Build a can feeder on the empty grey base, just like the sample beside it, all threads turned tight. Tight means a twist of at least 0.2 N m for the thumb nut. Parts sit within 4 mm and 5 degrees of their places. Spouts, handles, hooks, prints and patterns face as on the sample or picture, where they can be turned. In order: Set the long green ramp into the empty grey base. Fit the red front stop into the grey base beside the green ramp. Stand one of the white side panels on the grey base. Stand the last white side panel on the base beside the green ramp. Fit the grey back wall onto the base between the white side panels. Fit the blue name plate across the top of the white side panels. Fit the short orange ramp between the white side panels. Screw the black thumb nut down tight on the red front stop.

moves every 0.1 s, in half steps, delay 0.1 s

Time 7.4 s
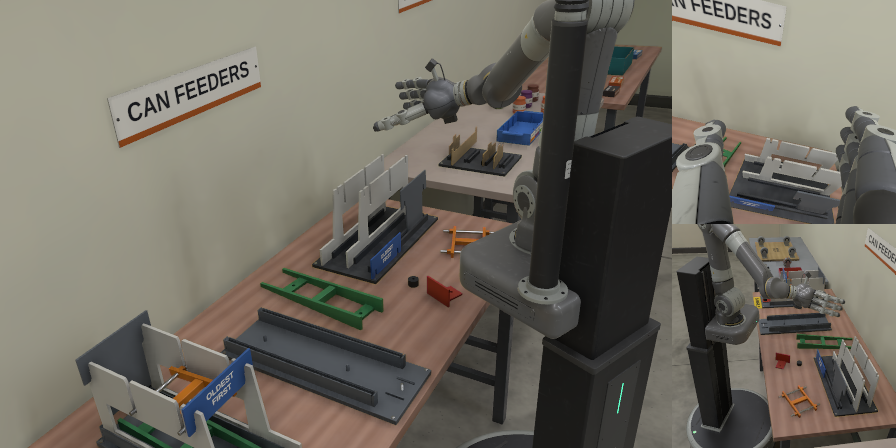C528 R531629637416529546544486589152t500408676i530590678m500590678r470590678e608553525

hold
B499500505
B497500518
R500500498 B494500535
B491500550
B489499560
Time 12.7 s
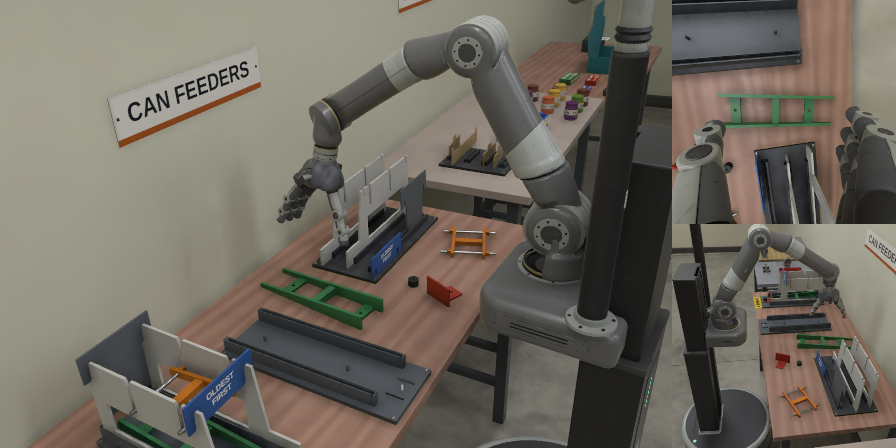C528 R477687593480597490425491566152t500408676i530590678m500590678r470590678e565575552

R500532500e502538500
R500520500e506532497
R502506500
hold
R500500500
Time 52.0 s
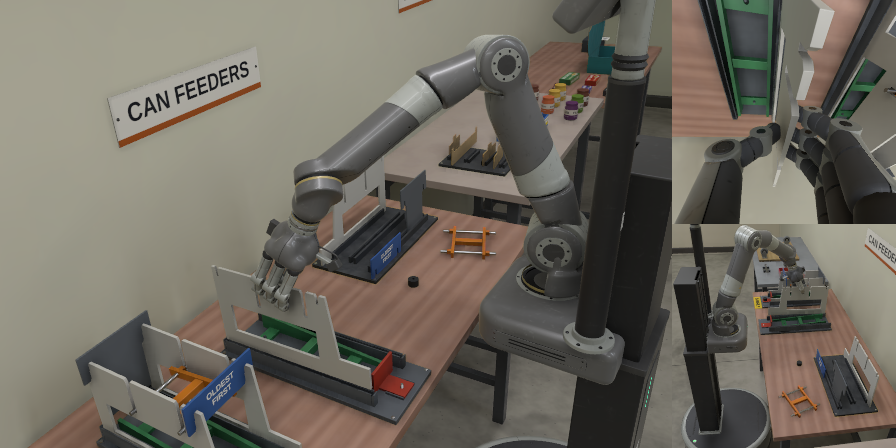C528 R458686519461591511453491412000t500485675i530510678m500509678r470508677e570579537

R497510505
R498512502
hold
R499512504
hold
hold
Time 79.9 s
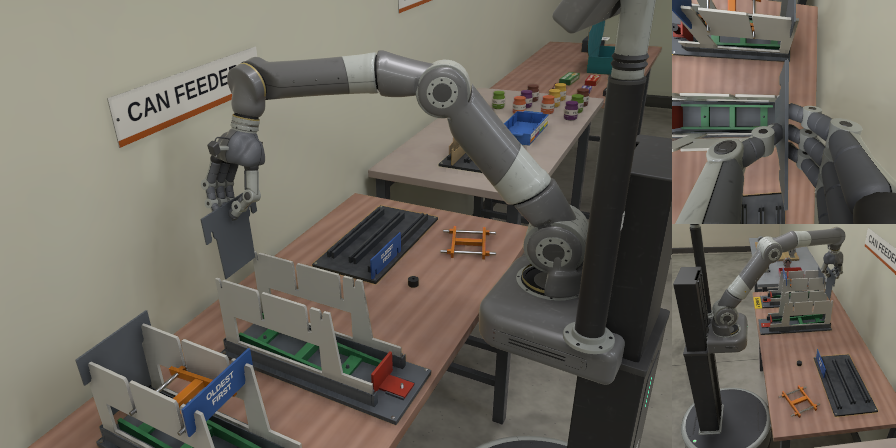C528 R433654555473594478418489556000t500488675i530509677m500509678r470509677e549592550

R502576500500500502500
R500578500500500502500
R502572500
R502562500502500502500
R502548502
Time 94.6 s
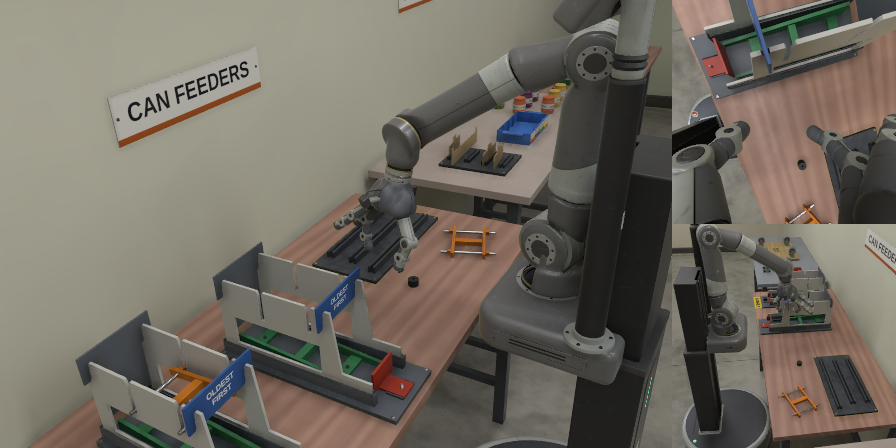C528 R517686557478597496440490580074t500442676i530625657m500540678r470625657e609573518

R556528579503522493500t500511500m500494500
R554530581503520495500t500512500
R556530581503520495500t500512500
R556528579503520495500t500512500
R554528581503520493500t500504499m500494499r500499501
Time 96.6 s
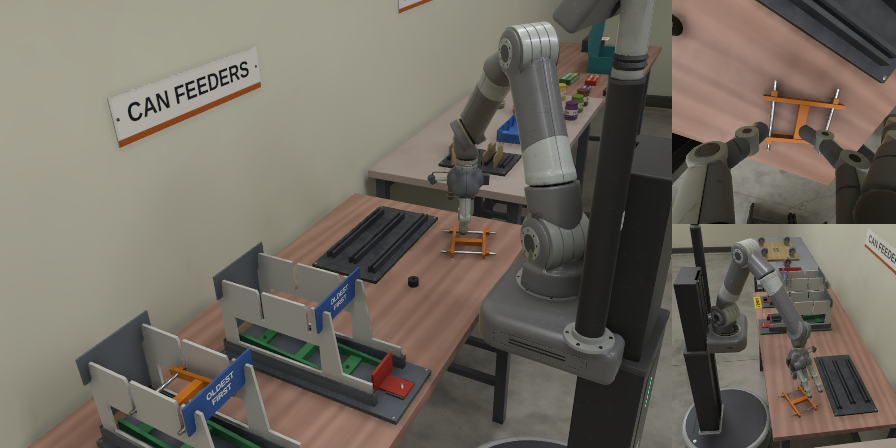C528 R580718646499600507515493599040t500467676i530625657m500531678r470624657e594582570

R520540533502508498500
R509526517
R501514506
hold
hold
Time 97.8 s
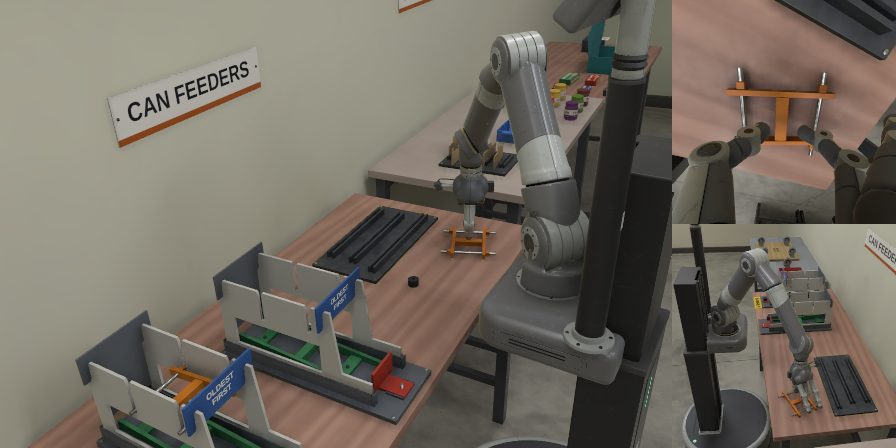C528 R586728654502600507522493597035t500470676i530625657m500528678r470624657e593588581

R498534500t500505500m500496500
R500532500t500504500m500496500
R500524500t500504500m500496500
R500512500t500504500m500496500
Rt500499500m500496500
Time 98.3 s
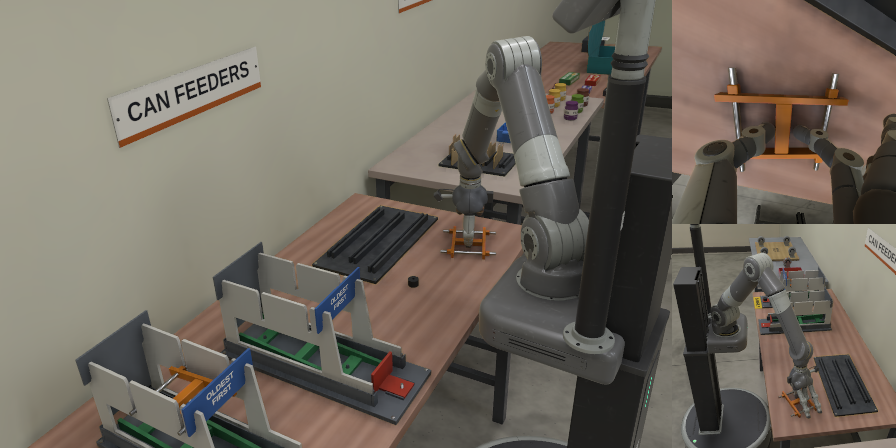C528 R585736654502600507522493597023t500476676i530625657m500522678r470624657e592591586

Rt500498500m500496500
Rt500506498i500499501m500492497r500499501
Rt500518493i500494505m500476489r500494505
Rt500528487i500493506m500463479r500493506
R500494500t500529486i500492506m500459476r500492506
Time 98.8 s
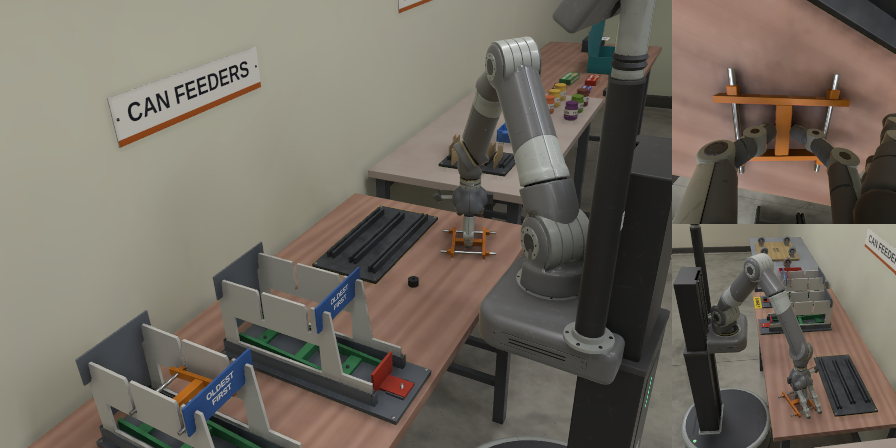C528 R585736654502600507522493597016t500478675i530623658m500518677r470623659e592592586

R500486500i500492506r500492506
R497464496i500492506r500492506
R492444491500498500500i500492505r500492505
R480426479500494500500i500492505r500492505
R469422467498490500500i500492505r500492505
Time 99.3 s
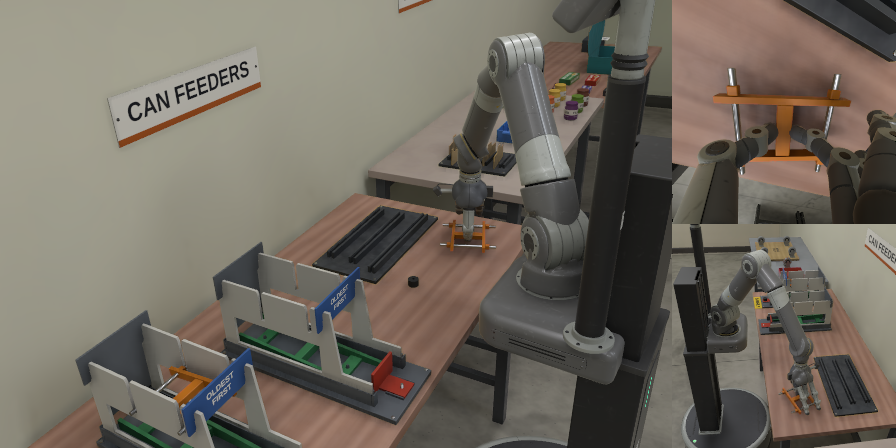C528 R585729653501600507521493597014t500480675i530610668m500518677r470610668e592588581

R454430452498486500500i500492505r500492505
R444442439498484500500i500492504r500492504
R436452433498482498500
R432460429498478498500i500495502r500496502
R429464428496478501500i500496502r500497501
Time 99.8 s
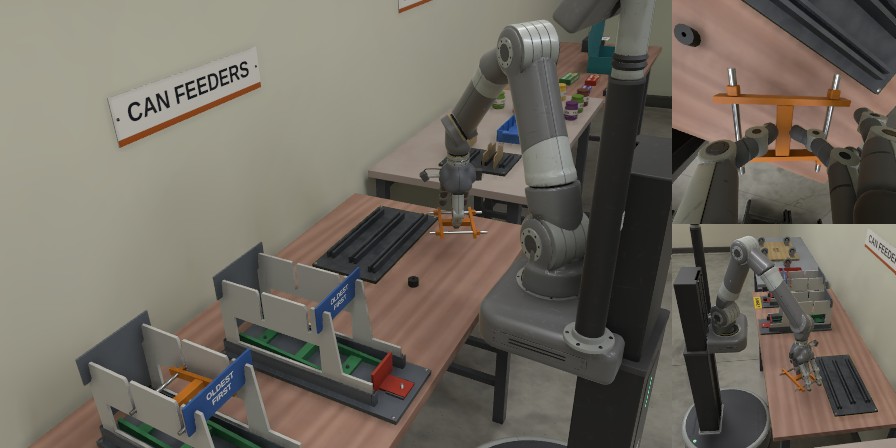C528 R571711639500600507508493599014t500480675i530598675m500518677r470598675e593579562

R431464426496480501500
R431462426498480500500
R431462427498478500500
R431464427496478499500
R431464427496480499500
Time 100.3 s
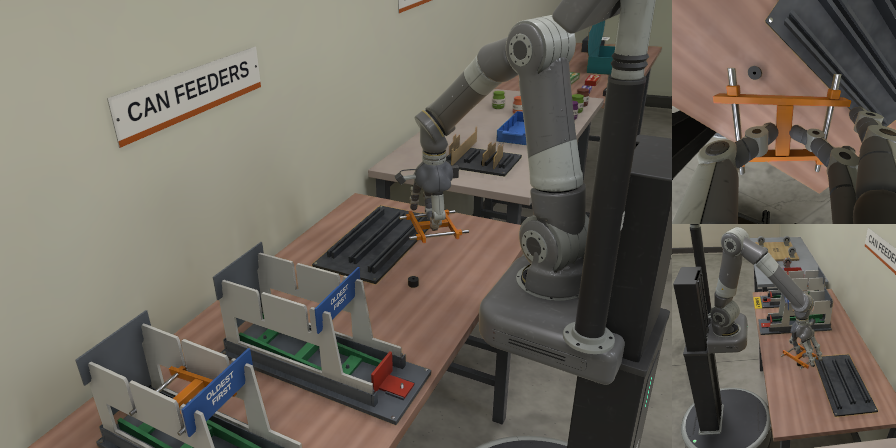C528 R552701619499600506487494599014t500480675i530594677m500518677r470595676e594574547

R429462428498480500500
R429462428498478500500
R431464427496478501500
R431464427496480499500
R431464427498480498500
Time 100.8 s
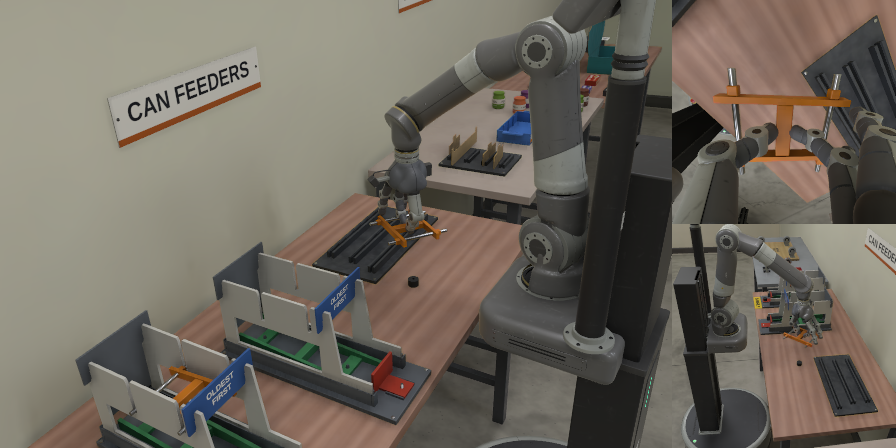C528 R533691599499600504467496594014t500480675i530594677m500518677r470595676e596573538

R429464428498478500500
R429464428496478501500
R431462427496480501500
R431464427498480500500
R431464427498478498500
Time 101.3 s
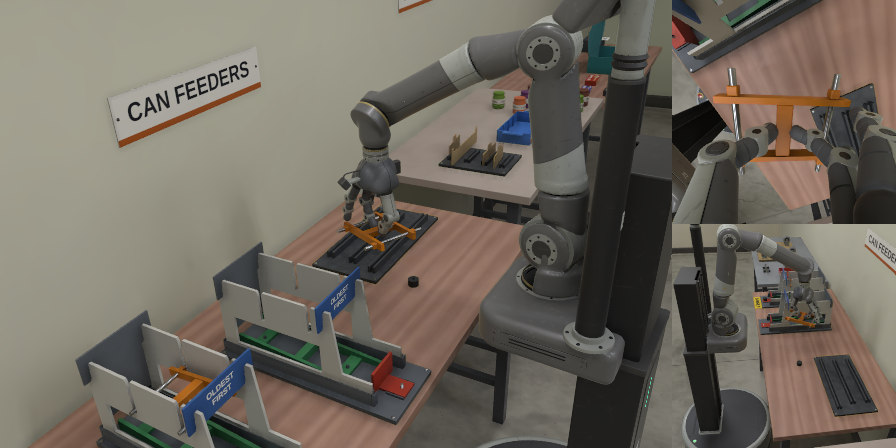C528 R513681578500600502449498586014t500480675i530594677m500518677r470595676e594573535

R429462428498478498500
R429464428498480500500
R431464427498480500500
R431464427498478498500
R431466427498478498500
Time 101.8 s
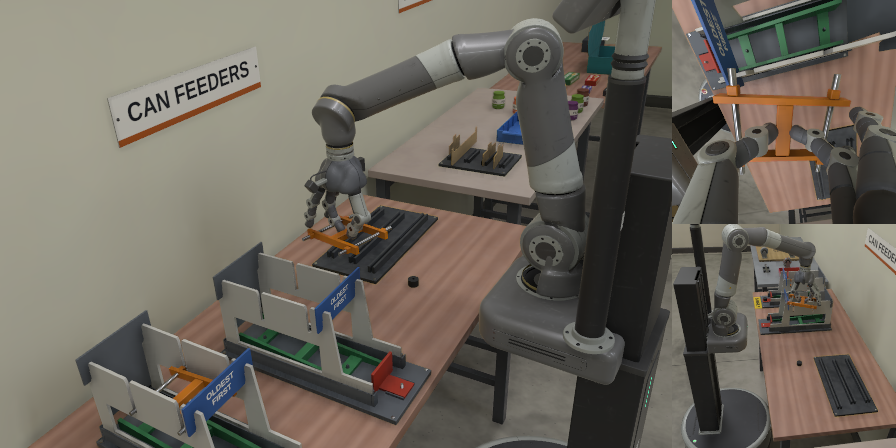C528 R494671558501600501432500574014t500480675i530594677m500518677r470595676e586574537

R431470427498480500500e451516519
R434484431498480500500
R437502437498480500500
R447528447498484500500
R462550458500488500500
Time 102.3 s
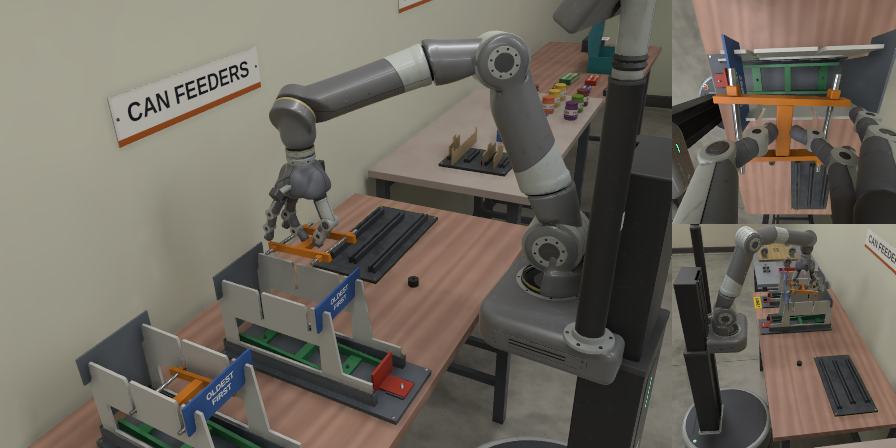C528 R477665541502600500420502560014t500480675i530594677m500518677r470595676e571579542

R477558476
R490552488498498502500
R497534496498498502500
R500516500
hold
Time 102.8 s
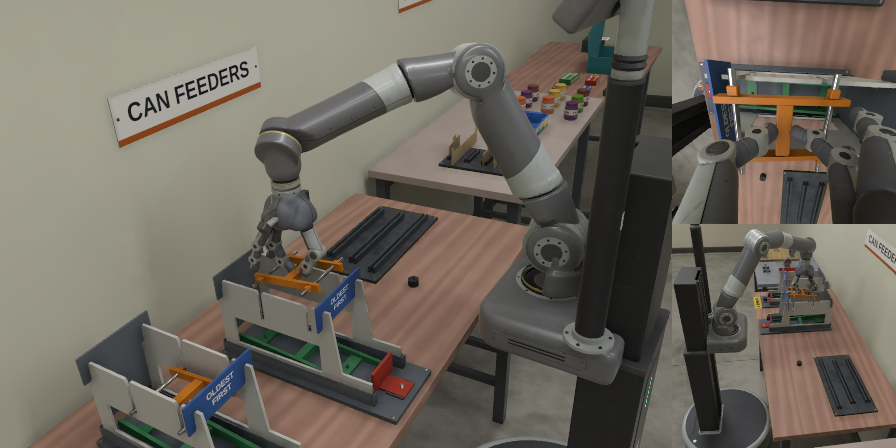C528 R469679532502600499415502553014t500480675i530594677m500518677r470595676e562583544

R502500502
hold
hold
R500502500
R502506500
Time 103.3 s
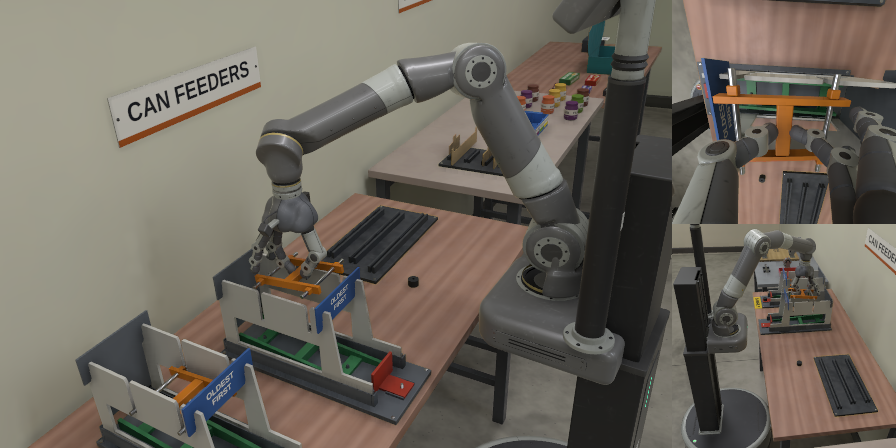C528 R469679532502600499415502553014t500480675i530594677m500518677r470595676e562583544

R504512497
R504516497502500502500
R502522498
R502524500
R500526500
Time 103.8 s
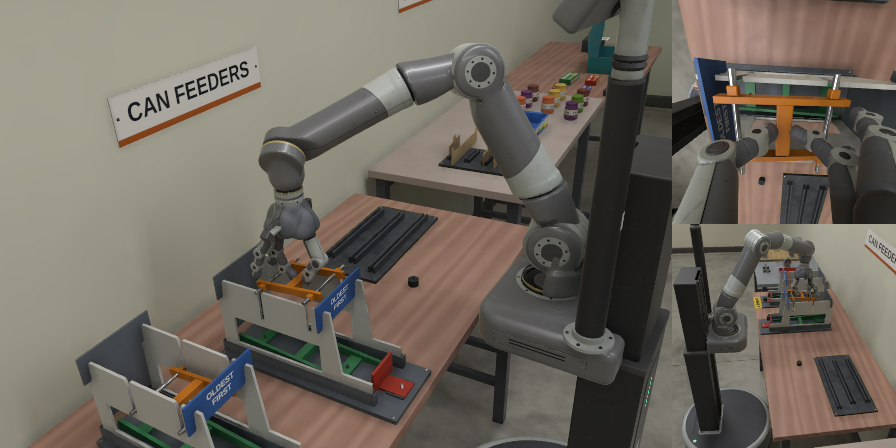C528 R469684532501600500415501553014t500480675i530594677m500518677r470595676e561583544

R500528500
R502534500
R500538500
R500540500
R500540500
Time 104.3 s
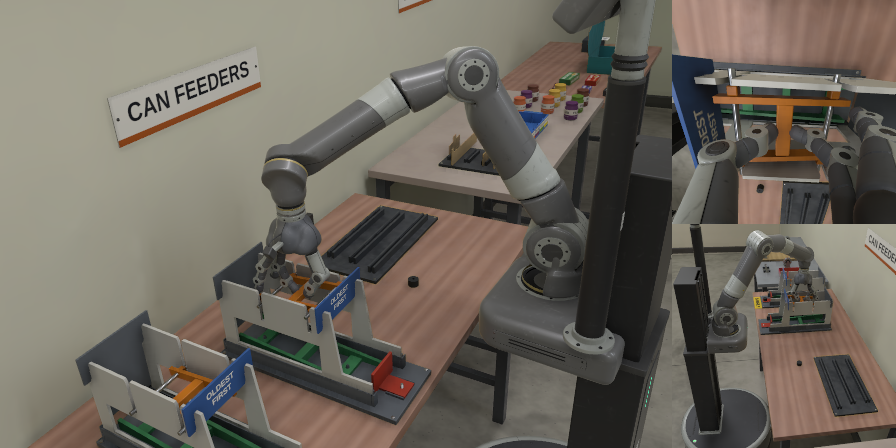C528 R469693532501600500415501553014t500480675i530594677m500518677r470595676e558585545

R500534500
R500526500
R502516502
R502508502
hold
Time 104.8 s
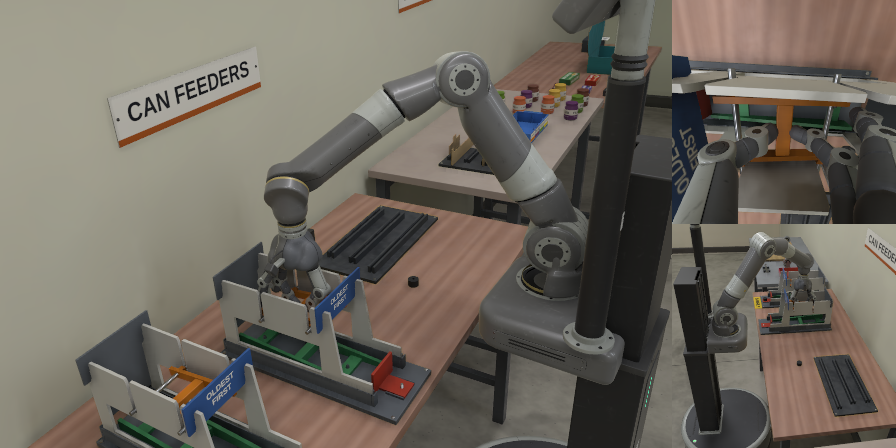C528 R469702532501600500415501553014t500480674i530594677m500518677r470595676e555587546

R500502500
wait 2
R500500498
hold
R498500498
hold
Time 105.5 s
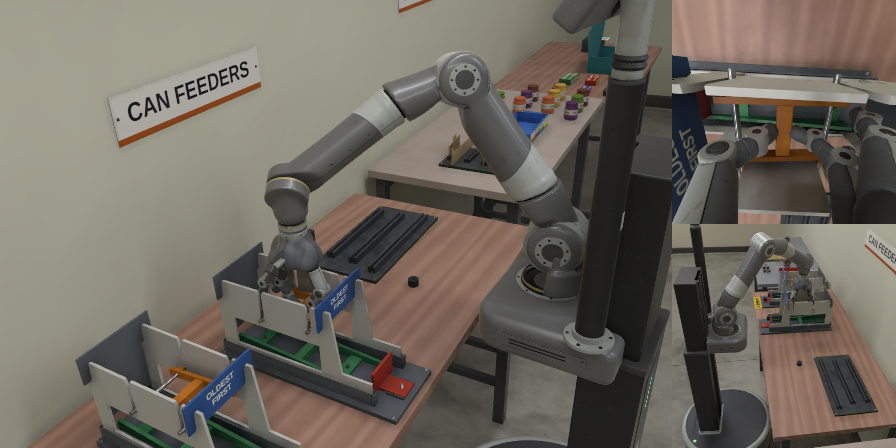C528 R469701532501600500415501553014t500480674i530594677m500518677r470595676e555587546

R500500500
hold
Rt500521491m500467484
Rt500507498m500488496
R500498500t500499500m500501500
R500494500t500498500m500502500
R500488500t500497500m500502500
R500464500t500496499m500503499
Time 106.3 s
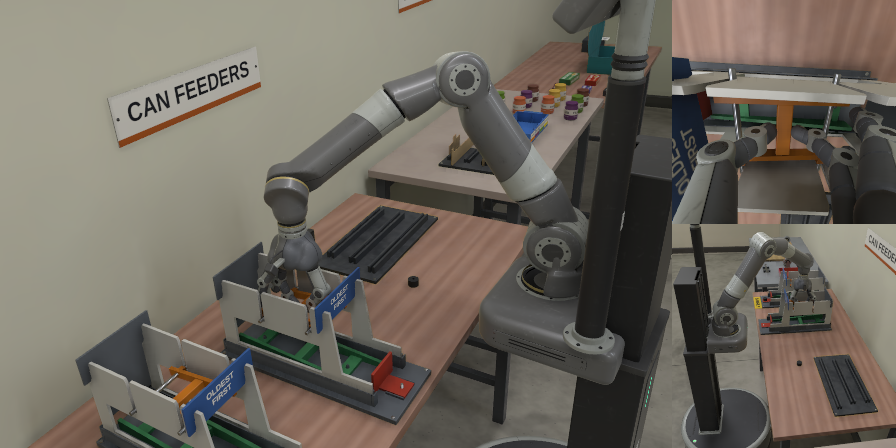C528 R469701531501600500415501553019t500478675i530594677m500520677r470595676e555587546

R502442502500502500500t500487500i500515492m500512500r500514493
R505422503500504500500i500517491m500513501r500520489
R507408507500508500500t500490501i500517490m500510501r500519488
R513406514500514500500i500516489r500515489
R518412521498520500500i500513490r500511491
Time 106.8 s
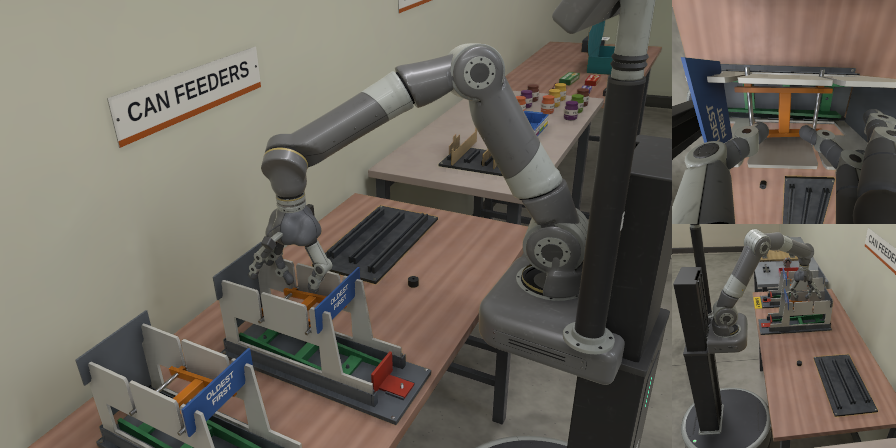C528 R470684532501600500417500556043t500466675i530610668m500532678r470613666e562583543

R526432528498526500500i500509493
R531452533498532500500i500504496m500501500r500504497
R533476534498536502500
R533494536498538502500
R535510536498538502500
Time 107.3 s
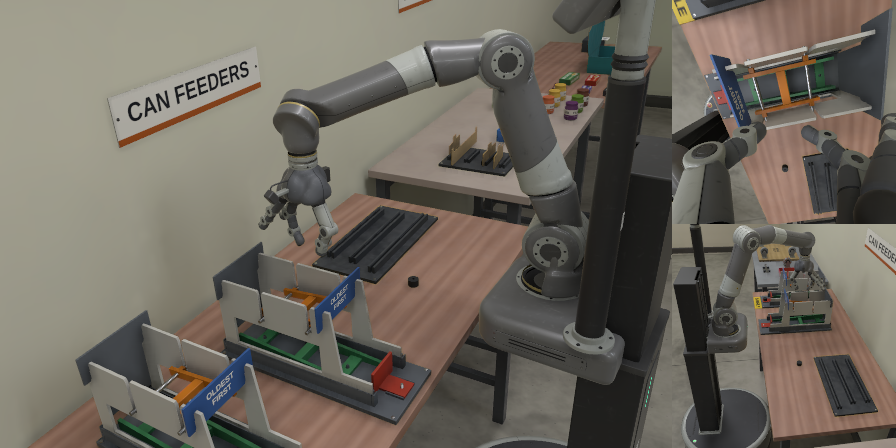C528 R477667540498600499435500576047t500464676i530624658m500534678r470625657e575577540

R535520536500536502500
R535526536500536502500
R535528536500538502500
R535530536501538504500
R535532536501536504500
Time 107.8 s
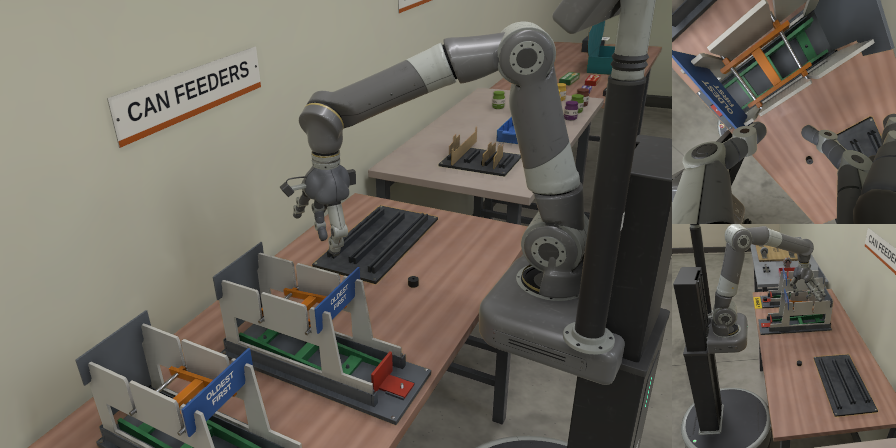C528 R487673550495600499467499594047t500464676i530624657m500534678r470624657e584575537

R533530536501536504500
R533532536500536502500
R535532536500536502500
R535530534503538504500
R533530536503538504500
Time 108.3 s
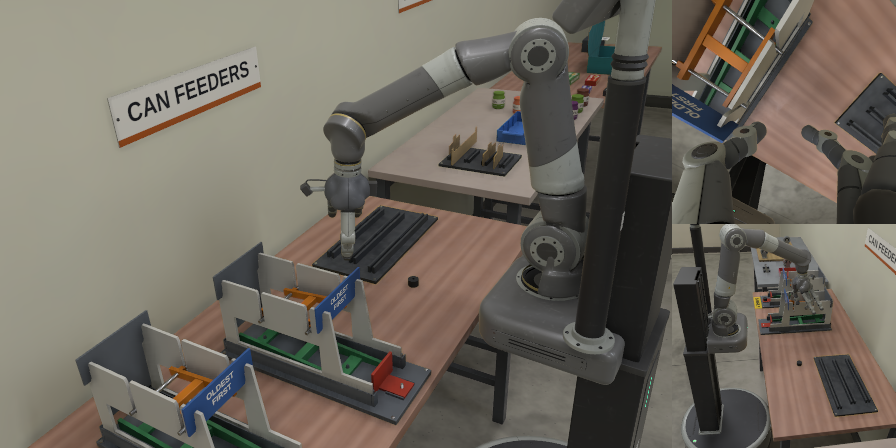C528 R495681559493600501498499600047t500464676i530624657m500534678r470624657e589573535

R533530536503536504500
R535532536502536502500
R535530534502536502500
R533530534503536504500
R535532536503538504500
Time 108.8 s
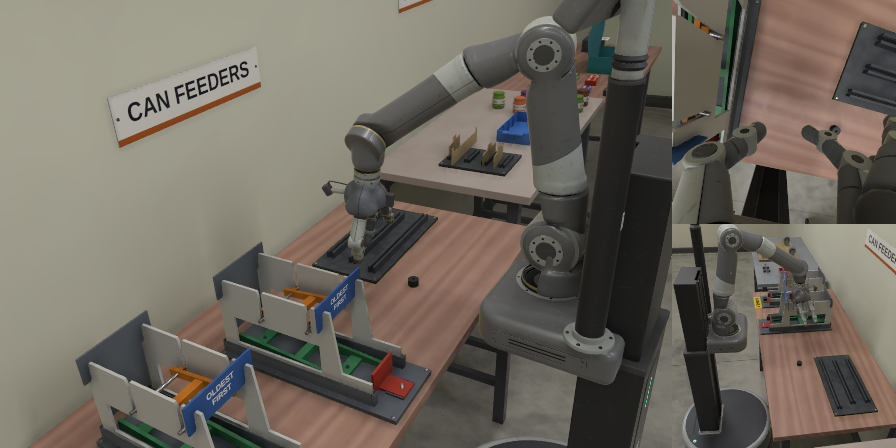C528 R505689569491599506534497594047t500464676i530624657m500534678r470624657e592573534

R535532534504538501500
R533530534504536501500
R533530534504536501500
R535530536504538501500
R533532536504538501500
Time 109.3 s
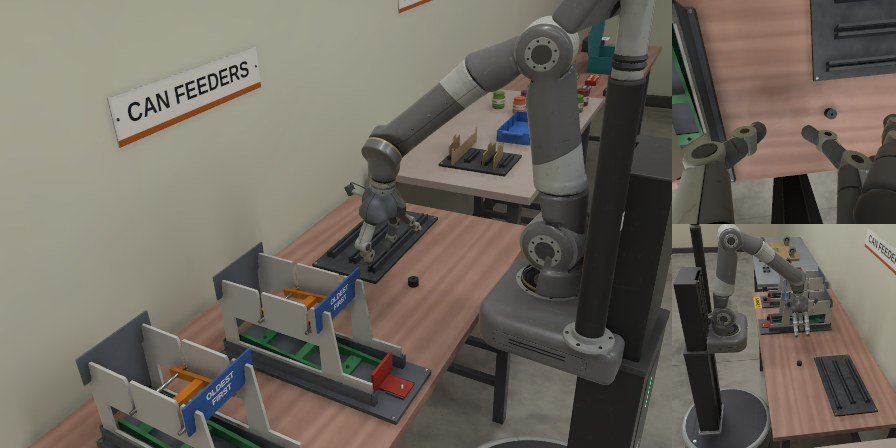C528 R516699580492599512568496573047t500464676i530624657m500535678r470624657e593573535

R533532536504536499500
R533532534504536499500
R533530534504536501500
R533530536504536501500
R533532536504538499500
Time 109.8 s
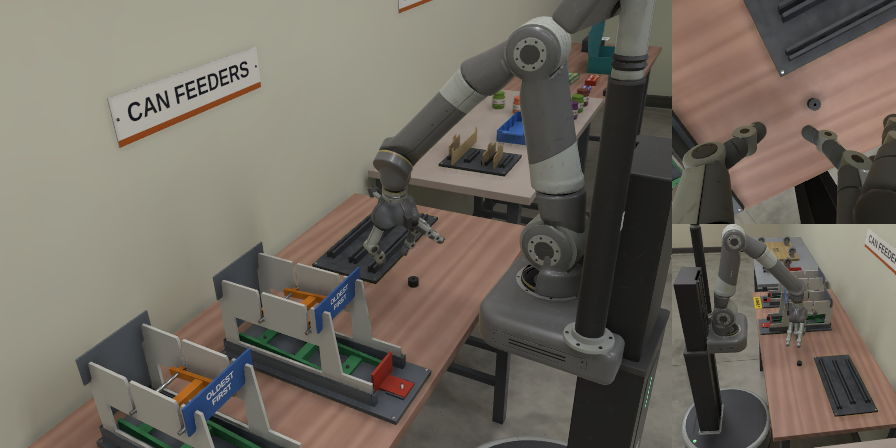C528 R525708590497598518589495544047t500464676i530624657m500535678r470624657e590574539

R533532536504538499500
R533532534504536499500
R533536533504536499500
R530542531504532499500
R523544524504526499500e472514536
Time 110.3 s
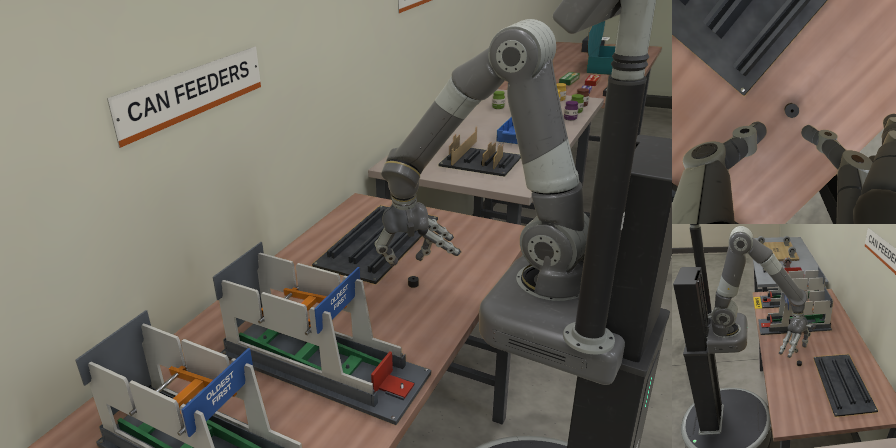C528 R534717600504598520599494510047t500464676i530624657m500535678r470624657e584576546

R516542517502518500500e472514534
R508530509502508500500
R500514502502502500500
R500504500
hold
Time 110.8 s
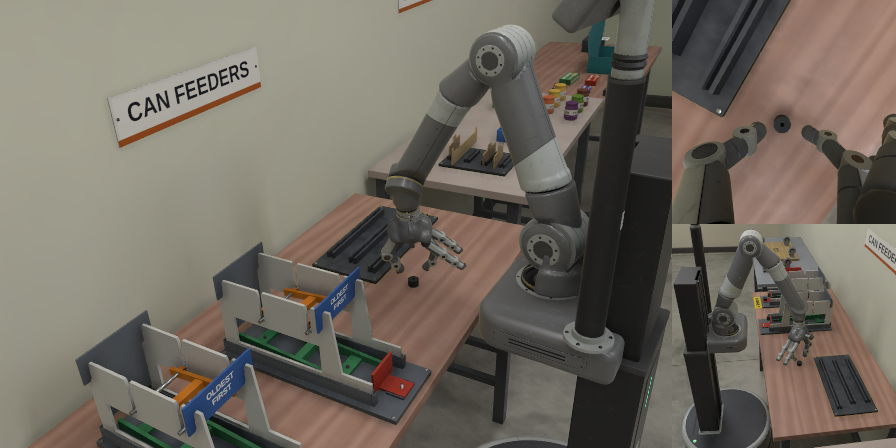C528 R538727604508597521600493495047t500464676i530624657m500535678r470624657e577579553

hold
hold
R502502500t500504500m500496500
R502508502m500495500
R500520502t500505500
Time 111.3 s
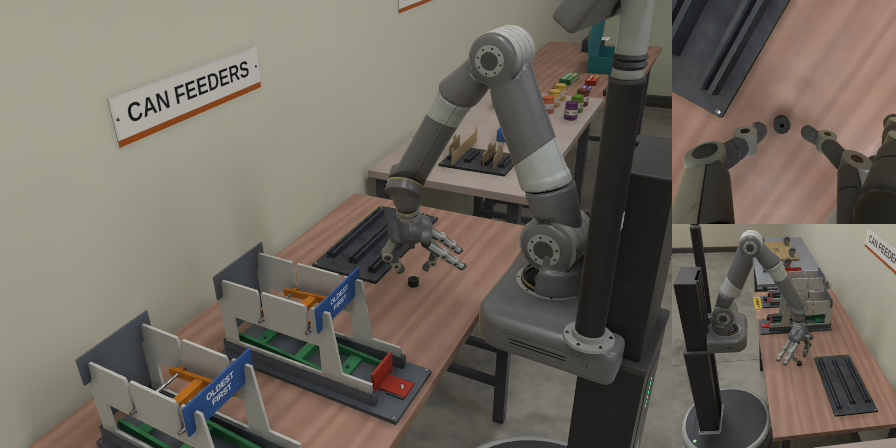C528 R538727604508597521600493495044t500465676i530624657m500533678r470624657e577579553

R500530500t500504500m500495500
R500536500t500504500m500495500
R502534500t500504500
R502522500t500504500m500496500
R500510500t500504500m500496500e485506497
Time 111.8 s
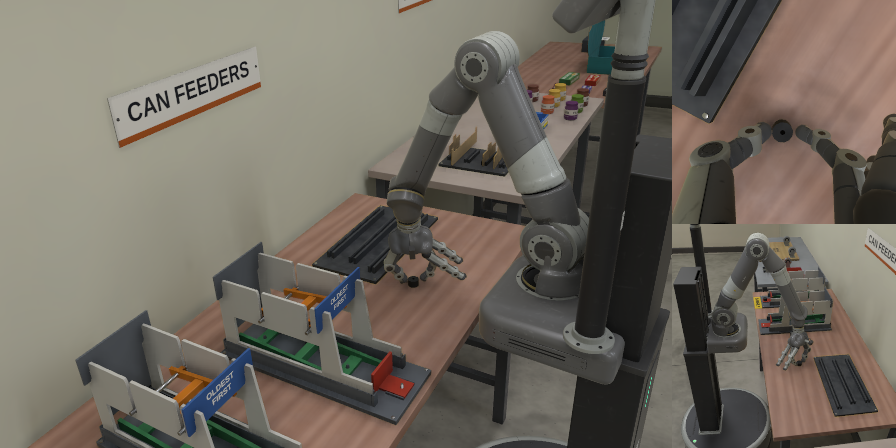C528 R539735604508597521600493495031t500471676i530624657m500526678r470624657e571582557

R500504500t500504500m500496500
Rt500504500m500495500
Rt500501500m500497499
Rt500505498i500495504m500490496r500497502
R502502500t500509497i500493506m500484494r500493506
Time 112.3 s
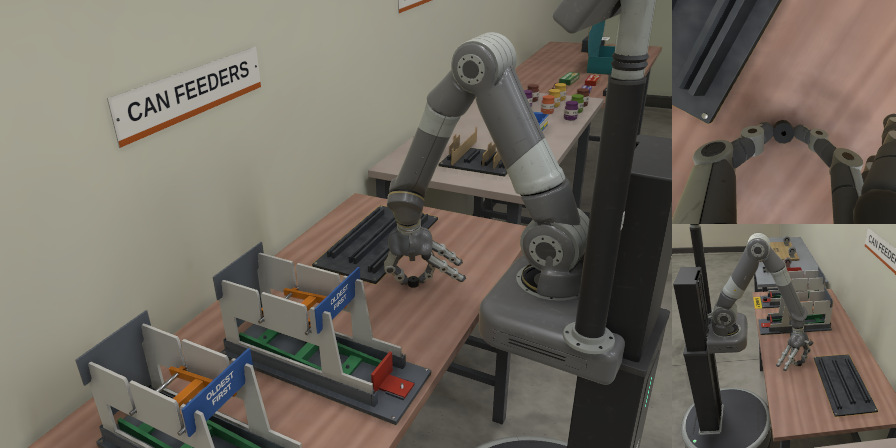C528 R538736604507597521600494495026t500474676i530624657m500523678r470624658e569583556

R502498500t500511496i500492506m500484494r500493506
R502488500i500492506m500484495r500492506
R500468498t500509497i500492506m500487496r500492506
R499446492500498500500t500505499i500492505m500492498r500492506
R496428480500494500500t500504499i500492505m500494498r500492505
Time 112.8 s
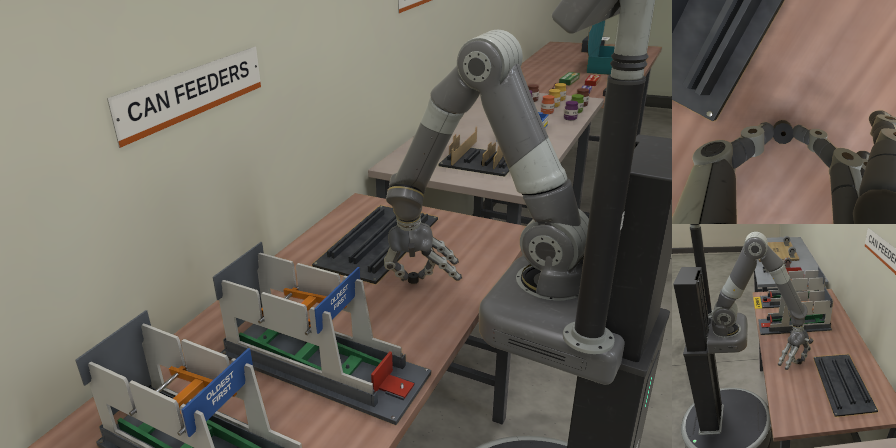C528 R538731604508597521600493495024t500475675i530612667m500522678r470613667e572581554

R492422467500490498500t500505499i500492505m500492498r500495504
R488428449500486498500t500507498i500492505m500491497
R485440432500480500500t500508498i500492504m500489496r500497502
R482458418498476500500t500509497i500492504m500487495r500499501
R481472408498474498500t500510497i500494503m500485495
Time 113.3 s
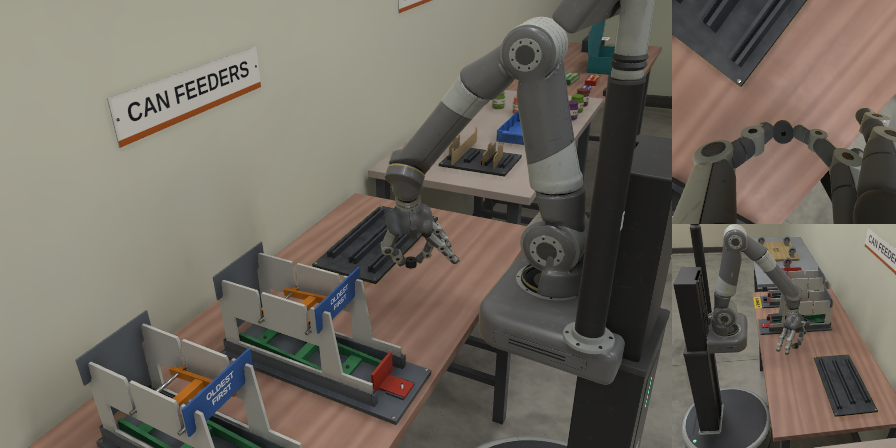C528 R535712590504597523599493509024t500475675i530600674m500522678r470606672e589574540

R480484404500472498500t500511497m500483494
R481490400500472500500r500502499
R481494398498472500500
R481494400498470498500
R481494400498470498500
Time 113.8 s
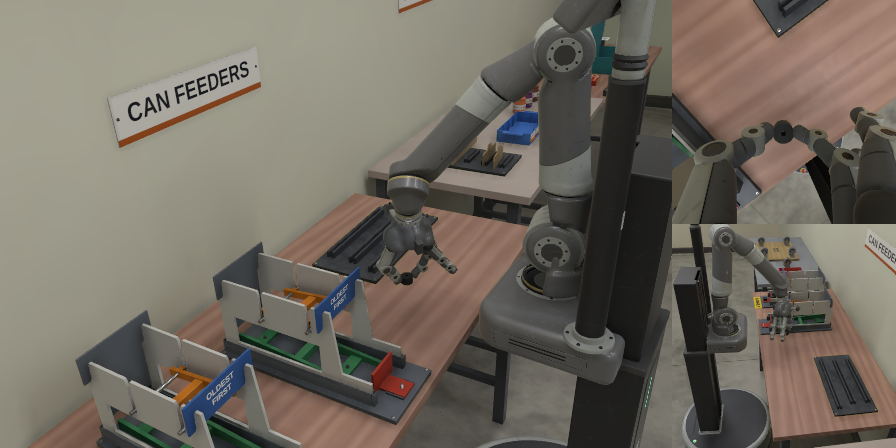C528 R530708563499597523593493535023t500475676i530595676m500522678r470607671e598572530

R483496399496470501500
R485494399496470501500
R485494399498472500500
R483494397498472500500
R485496399498470498500
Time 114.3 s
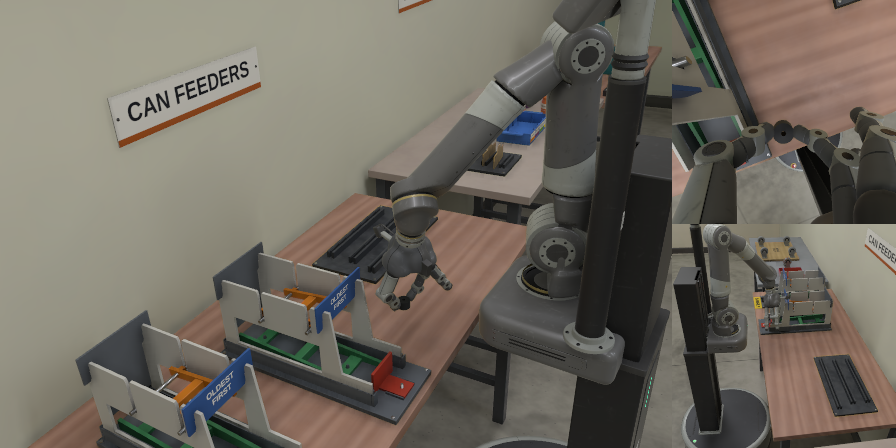C528 R525706535493597522580492559023t500475676i530595676m500522678r470607671e603572526

R487500401498470498500
R488506403498472500500
R487520409498474500500
R491536418498476498500t500509497i500499500m500486495
R492552436498482498500t500510497m500485495
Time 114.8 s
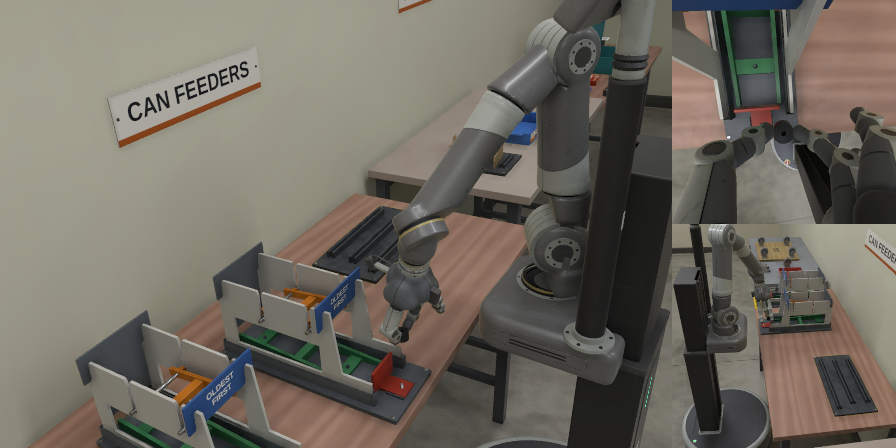C528 R522709509488597520562492578023t500475676i530595676m500522678r470607671e596572525

R496562456498488500500t500510496m500484494
R497556474496492501500
R500542488
R501534496e474508480
R500524498t500508497m500486495e487506476
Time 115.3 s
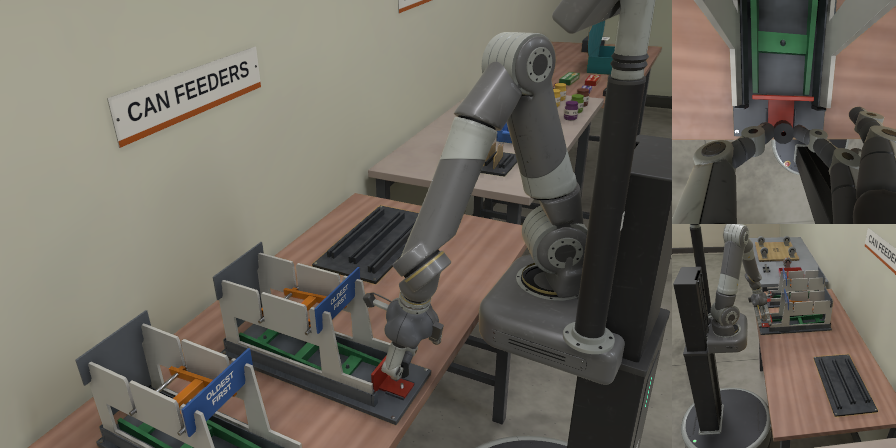C528 R521723500487598517555492583023t500475675i530594676m500522678r470607671e577576524

R500514498500498502500t500510497m500484495e497502482
Rt500509497m500486495
Rt500505499m500492498r500501499
Rt500504499i500501500m500493498
Ri500502499r500503498
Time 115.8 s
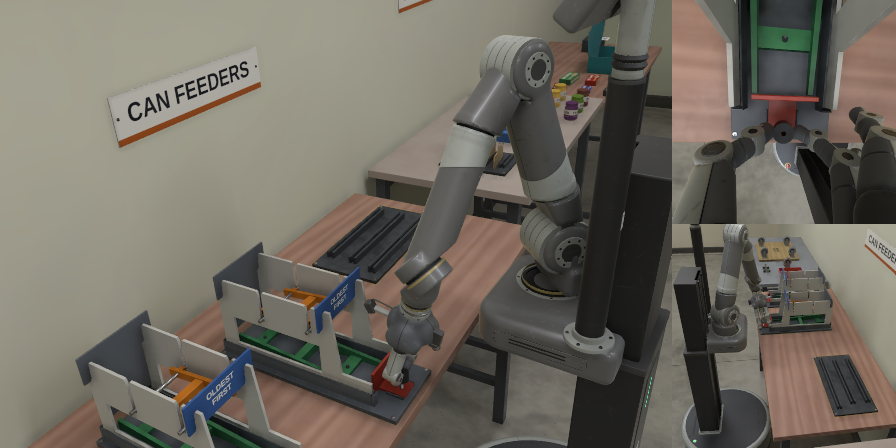C528 R521726500486598517554493584024t500475675i530594676m500522678r470605672e576577521

R500500500i500502499m500493498
R500506500i500502499e498502490
R498510500e496504480
R498510498e496504478
R498508498e496504480
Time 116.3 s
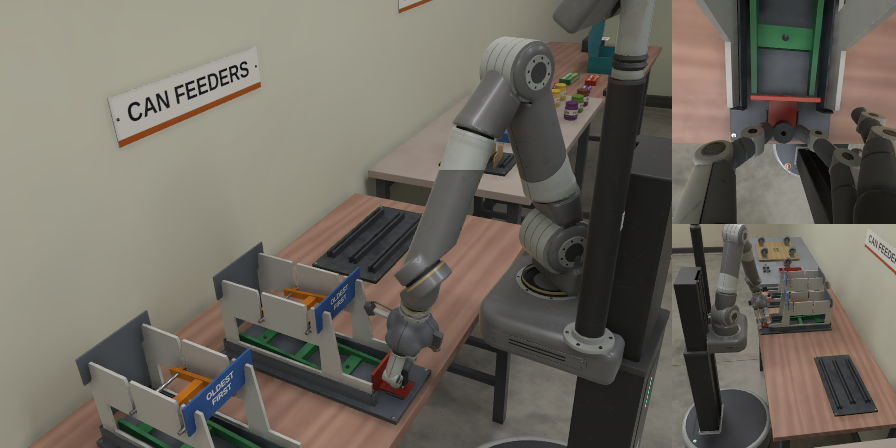C528 R520727500486598517554493584024t500474675i530596675m500522678r470607671e575577518

R498508500e497504484
R500508502502500502500
R501506504
R503502506
Rt500506498m500491497
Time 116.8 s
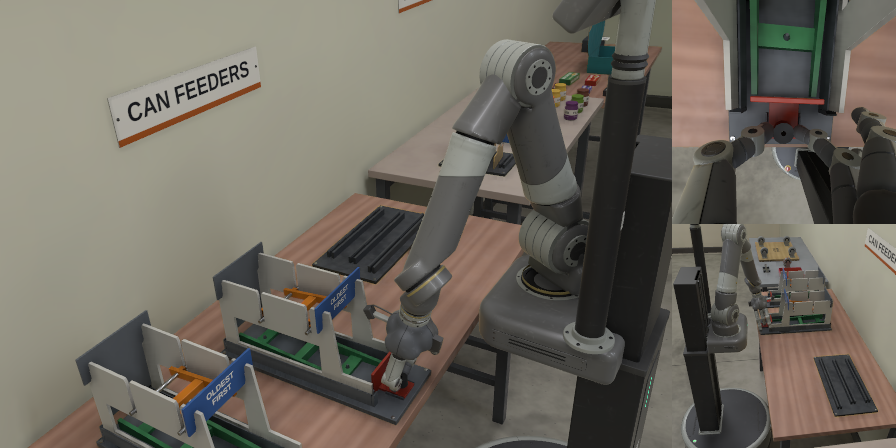C528 R520729500485597518554492584024t500475675i530596675m500522678r470607671e574578515

R502504500t500504499i500499501m500493498r500501499
R502506498i500500501r500502499
R500506498i500501500
R498504500
R498504500
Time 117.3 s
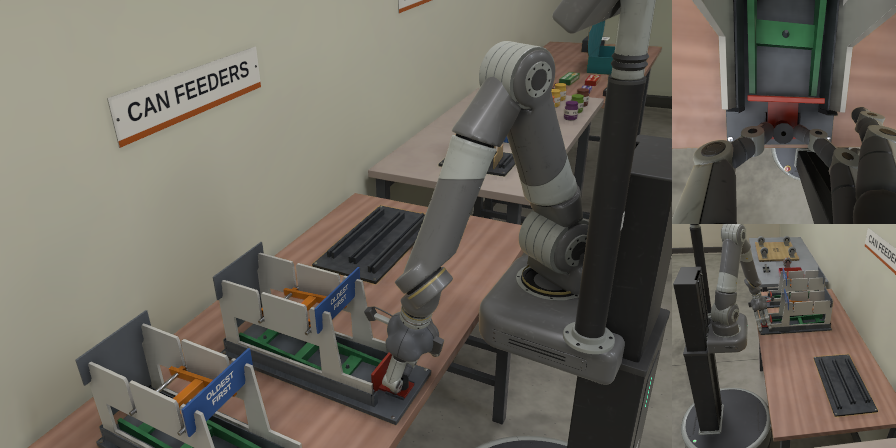C528 R520730500486597518554492584025t500474676i530597676m500522678r470606671e574578513

Rt500506498i500499500m500491497
Rt500507498m500489496
Rt500508498i500498500m500487496r500501499
Rt500509497m500486495
Rt500507498m500488496
R484500501496500503500t500503499i500501500m500495498r500503498e499500496
